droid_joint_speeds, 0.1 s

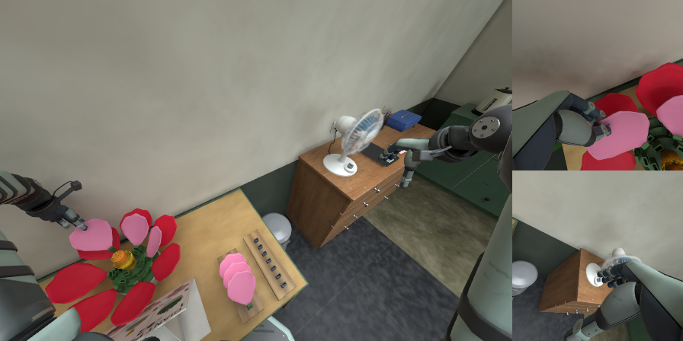R joints 161 -16 -55 114 -55 -20 -4, 454 -331 521, 0 0 -100, 100 0 0, 81, tips 13 -10 103, 18 89 104, 3 90 105, -11 90 102. L joints 136 42 -32 73 5 -44 6, 387 597 280, -27 -46 -84, -40 -74 54, 0, tips 13 -35 104, 20 -44 105, 5 -45 104, -9 -36 47. Torso joints 840. Base. Camera 135 5 825, 71 2 -71, 3 -100 0

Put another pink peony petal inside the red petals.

[0.00, 0.00, 0.00, 0.00, 0.00, 0.00, 0.00, 0.00, 0.000, 0.000, 0.000, 0.000, 0.000, 0.000, 0.000, 0.000, 0.000, 0.000, 0.000, 0.000, -0.09, -0.07, 0.04, 0.12, 0.08, 0.09, 0.09, 1.00, 0.000, 0.000, 0.000, 0.000, 0.000, 0.000, 0.000, 0.000, 0.000, 0.000, 0.000, 0.000, 0.000, 0.000, 0.000, 0.00]
